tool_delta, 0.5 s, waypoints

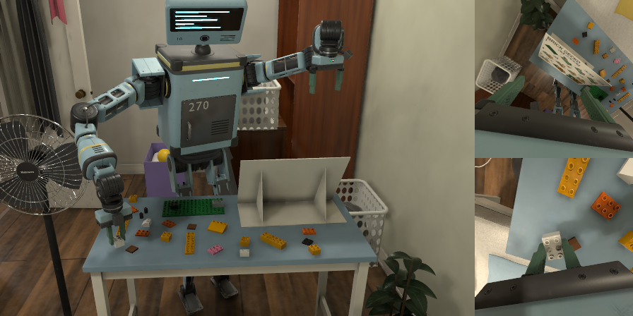R -418 781 1172, -1 100 0, 78 0 62, 31. L 329 316 1466, 0 100 0, -89 0 -46, 110. Base. Camera 828, 0 38 93, 100 0 0

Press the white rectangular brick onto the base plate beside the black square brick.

R503658458500501435470 L500500500 B500500500
